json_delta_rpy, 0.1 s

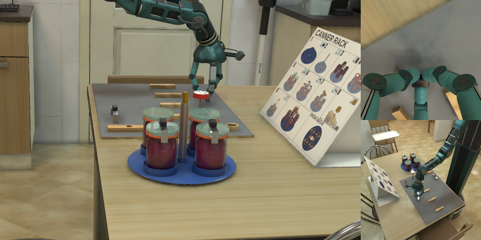R 560 5 51, 0 0 -100, -93 -38 0, 11, tips 0 -11 152, 9 5 153, -17 10 154. Base. Camera -175 -1592 509, 36 88 -30, 93 -36 5

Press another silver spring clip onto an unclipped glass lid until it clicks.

{"arm": {"position": {"x": -0.2, "y": 0.0, "z": 0.9}, "grip": 0.00}}
